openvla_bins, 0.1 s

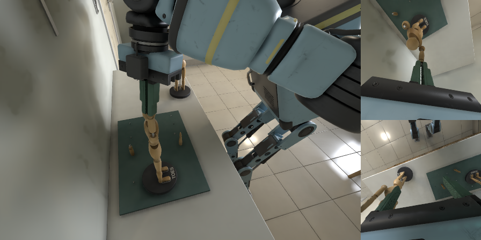R 81 -341 729, 0 72 69, 13 69 -72, 110. L -66 -25 373, -10 83 54, 87 34 -36, 5. Base. Camera 629, 0 -72 -69

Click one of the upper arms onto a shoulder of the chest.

128 128 128 128 128 128 255 128 128 129 128 128 128 0 128 128 128
